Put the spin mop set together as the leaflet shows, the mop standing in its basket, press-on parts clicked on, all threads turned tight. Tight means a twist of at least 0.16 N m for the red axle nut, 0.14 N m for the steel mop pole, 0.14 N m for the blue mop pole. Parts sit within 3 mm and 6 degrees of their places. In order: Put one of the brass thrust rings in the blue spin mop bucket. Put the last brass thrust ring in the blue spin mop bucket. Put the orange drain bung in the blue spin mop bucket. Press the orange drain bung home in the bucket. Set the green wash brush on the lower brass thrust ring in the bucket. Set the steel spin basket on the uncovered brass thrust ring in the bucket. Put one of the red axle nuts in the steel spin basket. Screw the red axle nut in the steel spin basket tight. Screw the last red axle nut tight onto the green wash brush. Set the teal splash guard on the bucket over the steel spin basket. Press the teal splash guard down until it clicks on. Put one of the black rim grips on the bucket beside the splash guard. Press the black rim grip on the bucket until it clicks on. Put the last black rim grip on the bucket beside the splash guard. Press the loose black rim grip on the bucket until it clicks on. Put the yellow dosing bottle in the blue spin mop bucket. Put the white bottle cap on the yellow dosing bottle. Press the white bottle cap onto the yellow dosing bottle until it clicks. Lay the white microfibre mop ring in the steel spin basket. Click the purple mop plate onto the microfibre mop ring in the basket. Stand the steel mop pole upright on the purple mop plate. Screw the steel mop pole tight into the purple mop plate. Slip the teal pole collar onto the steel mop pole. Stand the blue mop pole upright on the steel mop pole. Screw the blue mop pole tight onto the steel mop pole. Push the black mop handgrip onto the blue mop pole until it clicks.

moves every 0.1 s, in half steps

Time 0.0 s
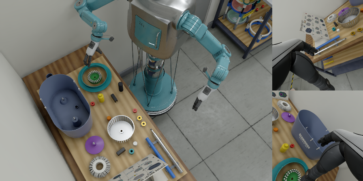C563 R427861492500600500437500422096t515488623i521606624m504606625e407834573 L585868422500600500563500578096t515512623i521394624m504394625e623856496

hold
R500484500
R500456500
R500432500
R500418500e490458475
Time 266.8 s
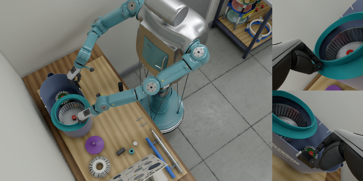C563 R395886465500600498416499446007t514531624i516563626m506544574e434851549 L412891400480598492590522537000t509455623i517450625m506456566e512832428

R500502500 Lm500499498
Ri499499500 Lt508490497i502511496
Rt500501500
Lt508491497i502510496
Lt506502501i498498500m500501502
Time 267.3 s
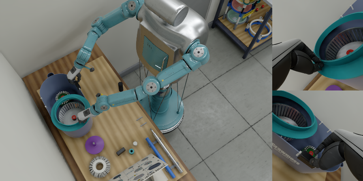C563 R396886465500600498416499446005t515532624i515562626m506544574e434851550 L412891400480598492590522537000t509455623i519452625m506455564e512832428

R497496501t500497500i499503500 L501498498i499497501m500501504
R497482501t500492500i499509500 L509478496t506504501i499495501m500501505
R499466502500496500500t500489500i499511500 L520460494500504500500t506506501i499493501m500500506e545514436
R497456508500484500500i500509500 L538444489502516501500t505507500i498491500m500500506e561512418
R492452516500474500500 L554438487502530501500m500500505
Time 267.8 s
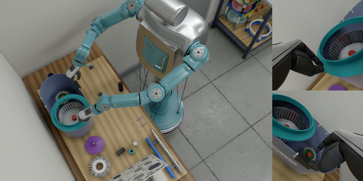C563 R395880466500600498418499442019t515523624i515571626m506544574e432848551 L416883399479598493592522532000t514462625i517447626m506456571e521835417

R492454521500474500500 L568432486501544503500
R494462520500478500500 L578430485501556503500t500502500
R498478511 L588434485501560503500
L594442486502560504500
R500500500 L601462493502558504500
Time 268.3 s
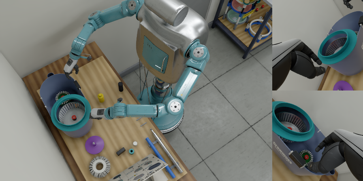C563 R394872469500600498428499430022t514521624i515573626m506544574e429843556 L438867396476597504596524487002t515466624i516441625m506456574e543833397

L610484501504556505500
L612512510504550505500
L611534516502540504500
L608548521502532504500
L606552523503528502500
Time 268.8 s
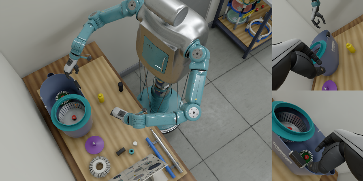C563 R394872469500600498428499431022t514521624i515573626m506544574e429843556 L467871399476596515582528450002t515466624i516441625m506456574e566840392

L606550523503524502500e591516503
L609548522503520502500
L609546522502516504500
L609544522502512504500
L611540523503508502500
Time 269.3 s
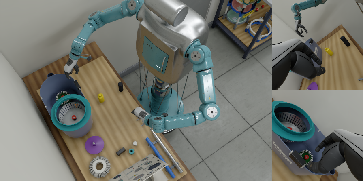C563 R394872469500600498428499431022t514521624i515573626m506544574e429843556 L496883406476595520572531438002t515466624i516441625m506456574e592842395

L611538523
L606536523503502502500
L600534521503502502500
L581528518502502501500e559454511
L561522512
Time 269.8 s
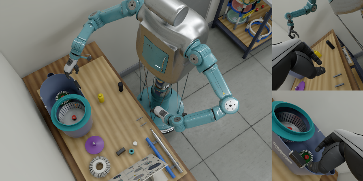C563 R394872469500600498428499431022t514521624i515573626m506544574e429843556 L523892412475594523570534437002t515466624i516441625m506456574e615833400

L533512507501502498500
hold
hold
hold
hold
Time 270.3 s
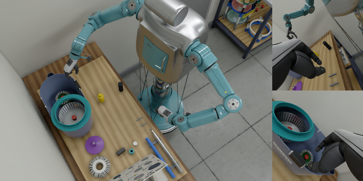C563 R394872469500600498428499431022t514521624i515573626m506544574e429843556 L528894413476594523569534436002t515466624i516441625m506456574e617830400

hold
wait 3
B500500504
B501502515
B501504531
B502506546
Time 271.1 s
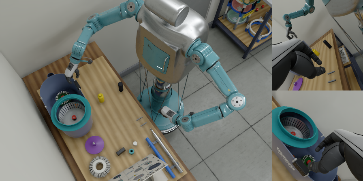C563 R397872459500600498433499426022t514521624i515573626m506544574e428843550 L534894411475594522573533441002t515466624i516441625m506456574e622830403

R504498498 B502507557
B502508564
B502508567
B503508567
B503507562
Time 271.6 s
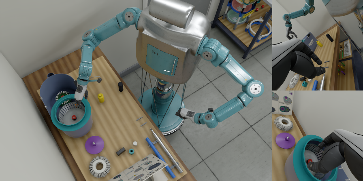C563 R416872421501600498453499412022t514521624i515573626m506544574e423843517 L561894409470594515586534461002t515466624i516441625m506456574e647830422

B502506552
R499500502500498500500 B501505539
R499500502 B501503524
R499500502500500500500 B500501511
B501501510
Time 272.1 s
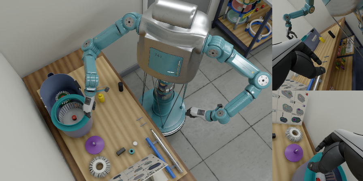C563 R427872406501600499463499407022t514521624i515573626m506544574e424843499 L572894410468594511589534471002t515466624i516441625m506456574e659830435

B502502523
R501500498 B504504540
B505506553
B505507562
B505506567
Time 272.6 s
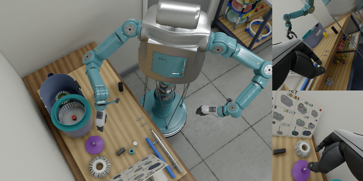C563 R449872383501600499481499402022t514521624i515573626m506544574e428843477 L591894413467594505593534487002t515466624i516441625m506456574e670830451

B506506567
B506506563
B505506555
B503504544
B502503530
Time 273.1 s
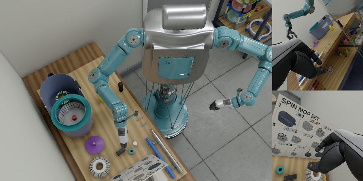C563 R478872362501600499502499400022t514521624i515573626m506544574e438843448 L610894421466594498594534507002t515466624i516441625m506456574e680830476

B501501514
hold
hold
hold
hold
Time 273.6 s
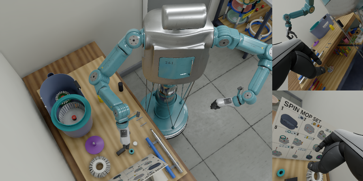C563 R479872361501600499503499400022t514521624i515573626m506544574e440843445 L611894422466594498594534508002t515466624i516441625m506456574e681830479

hold
hold
hold
R491524499500488500500
R482550498500474500500
R475572498500464500500
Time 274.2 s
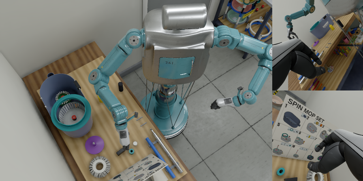C563 R478877361501600499512499401022t514521624i515573626m506544574e438844447 L611894422466594498594534508002t515466624i516441625m506456574e681830479

R473586502500460500500
R472596506499460502500
R472598511499462502500
R474600514501466503500
R478602517500470500500
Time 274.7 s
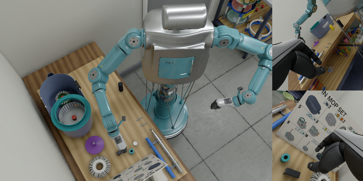C563 R470902362501600500546500411022t514521624i515573626m506544574e438847452 L611894422466594498594534508002t515466624i516441625m506456574e681830479

R481596514500474500500
R483588515499480502500
R487570513499484502500
R491552511499488502500
R495528504
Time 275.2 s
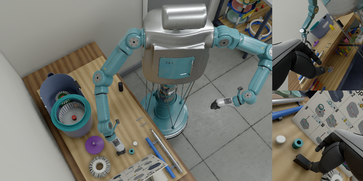C563 R466923366501600500561500420022t514521624i515573626m506544574e444853451 L611894422467594498594534508002t515466624i516441625m506456574e681830479

hold
hold
hold
R500520500502500501500
R500540500
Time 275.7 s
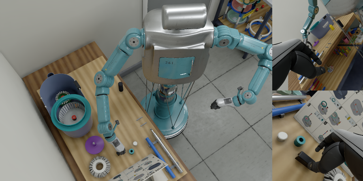C563 R466927366500600500561500421022t514521624i515573626m506544574e445854450 L611894422467594498594534508002t515466624i516441625m506456574e681830479

R503544499
R501538498t501501500i500498499
R501534498t501502500
R500530500i500499500
R500518500
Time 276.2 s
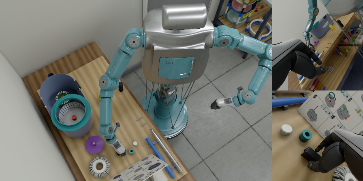C563 R466937366500600501561500421020t515523624i515572626m506544574e452857447 L611894422466594498594534508002t515466624i516441625m506456574e681830479

hold
hold
hold
Rt500504500i500494500
hold
Rt500504500i500493500
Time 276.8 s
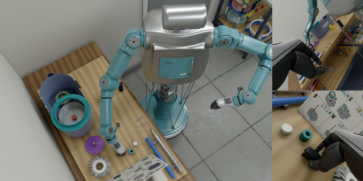C563 R466937366500600500561500421014t515526624i515567626m506544574e452857447 L611894422466594498594534508002t515466624i516441625m506456574e681830479

Rt500504500i500493500
Rt500504500i500493500
Ri501493500
Rt500502500i501495499
Rt500508498i501490497m500500498
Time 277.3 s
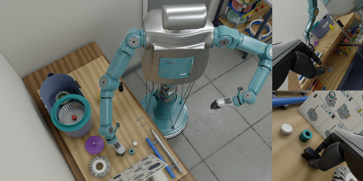C563 R466937366500600500561500421010t515528625i516561627m506544574e452857447 L611894422466594498594534508002t515466624i516441625m506456574e681830479

Rt501514496i502485494m500500497
Rt501517495i502484494
Rt501518495i503483494m500500497
Rm500500497
Rm500500497
Rt502517495m500500497
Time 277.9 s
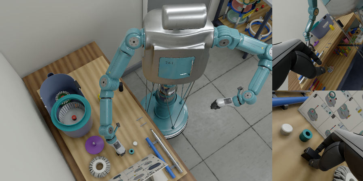C563 R466937366500600500561500421008t515529624i516560626m506544569e452857447 L611894422466594498594534508002t515466624i516441625m506456574e681830479

hold
R498486499m500500497
R499462502500502500500
R491450514500514500500
R483452530500534500500m500500497
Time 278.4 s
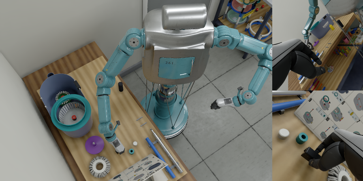C563 R465929368499600500555501416008t515529624i516560626m506544566e446855451 L611894422466594498594534508002t515466624i516441625m506456574e681830479

R478458543500548500500
R479462548501556498500
R477464547501558498500
R474462548501560498500
R467456548498560499500
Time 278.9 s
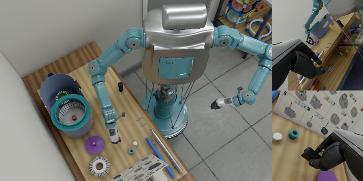C563 R458919381500600501507501400008t515529624i516560626m506544564e434853469 L611894422466594498594534508002t515466624i516441625m506456574e681830479

R461448546498560499500
R452436545500560500500
R445424546500558500500
R438416541502554501500
R433410535502548501500
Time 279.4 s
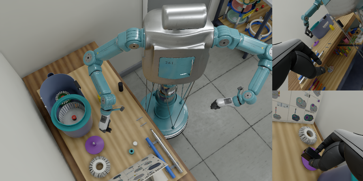C563 R444899392500600500456500410008t515529624i516560626m506544564e428848482 L611894422466594498594534508002t515466624i516441625m506456574e681830479

R427410532501542498500
R425414533501538498500
R416422535503534499500
R407432538502530501500
R401448541502526501500
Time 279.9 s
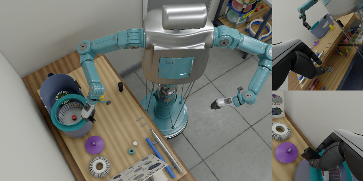C563 R421878402500600500430500429008t515529624i516560626m506544564e420835490 L611894422466594498594534508002t515466624i516441625m506456574e681830479

R395464542502522501500
R391478545501518498500
R388492545500512500500
R387502547502508501500
R387506547502508501500
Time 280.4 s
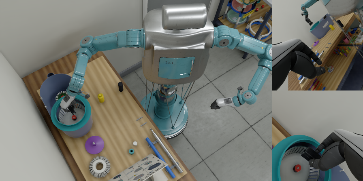C563 R392875414501600501421501438008t515529624i516560626m506544564e423837500 L611894422466594498594534508002t515466624i516441625m506456574e681830479

R388506545501508503500e502496515
R388506545499508502500e497490508
R388506545499508502500
R387506547501508503500
R389506544501506503500
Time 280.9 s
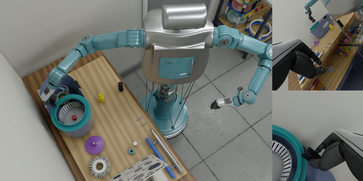C563 R362877427501600501417501444008t515529624i516560626m506544564e422835501 L611894422466594498594534508002t515466624i516441625m506456574e681830479

R395510542500506500500
R415522534500506500500
R447540521501504503500
R473540509501502503500
R491522504
